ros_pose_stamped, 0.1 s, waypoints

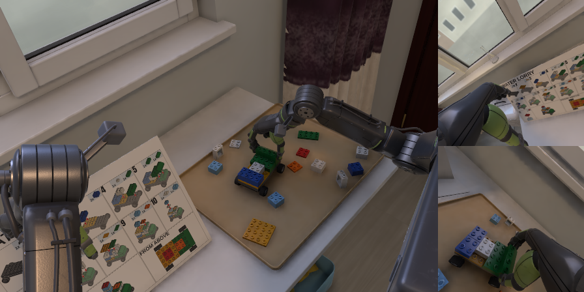R 491 -321 70, 0 3 -100, 100 -5 -1, 57, tips 14 9 124, 23 81 125, 6 81 124, -11 43 56, -22 42 51. L 533 249 365, 0 0 -100, -100 0 0, 96, tips 15 12 123, 21 -106 124, 4 -106 125, -13 -107 122, -28 -104 102. Base. Camera 116 385 835, 45 -59 -67, -84 -53 -9
right_pose: {position: {x: 0.4911, y: -0.3208, z: 0.0700}, orientation: {x: -0.726, y: -0.688, z: -0.010, w: 0.014}}
right_gripper: {position: 0.0573}
right_thumb: {thumb_x: 0.0141, thumb_y: 0.0090, thumb_z: 0.1245}
right_index: {index_x: 0.0232, index_y: 0.0811, index_z: 0.1252}
right_middle: {middle_x: 0.0058, middle_y: 0.0815, middle_z: 0.1240}
right_ring: {ring_x: -0.0105, ring_y: 0.0431, ring_z: 0.0556}
right_little: {little_x: -0.0223, little_y: 0.0422, little_z: 0.0508}
left_pose: {position: {x: 0.5333, y: 0.2486, z: 0.3650}, orientation: {x: 0.707, y: -0.707, z: -0.001, w: 0.001}}
left_gripper: {position: 0.0960}
left_thumb: {thumb_x: 0.0151, thumb_y: 0.0120, thumb_z: 0.1231}
left_index: {index_x: 0.0211, index_y: -0.1056, index_z: 0.1242}
left_middle: {middle_x: 0.0040, middle_y: -0.1062, middle_z: 0.1253}
left_ring: {ring_x: -0.0125, ring_y: -0.1069, ring_z: 0.1215}
left_little: {little_x: -0.0281, little_y: -0.1044, little_z: 0.1022}
base: {forward: 0.0000, left: 0.0000, turn_left: 0.000}

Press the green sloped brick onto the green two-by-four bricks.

right_pose: {position: {x: 0.4903, y: -0.3205, z: 0.0679}, orientation: {x: -0.726, y: -0.688, z: -0.008, w: 0.015}}
right_gripper: {position: 0.0428}
right_thumb: {thumb_x: 0.0181, thumb_y: 0.0485, thumb_z: 0.1154}
right_index: {index_x: 0.0218, index_y: 0.0621, index_z: 0.1225}
right_middle: {middle_x: 0.0055, middle_y: 0.0645, middle_z: 0.1204}
right_ring: {ring_x: -0.0103, ring_y: 0.0424, ring_z: 0.0557}
right_little: {little_x: -0.0213, little_y: 0.0408, little_z: 0.0517}
left_pose: {position: {x: 0.5324, y: 0.2492, z: 0.3656}, orientation: {x: 0.707, y: -0.707, z: 0.000, w: 0.001}}
base: {forward: 0.0003, left: -0.0009, turn_left: 0.000}
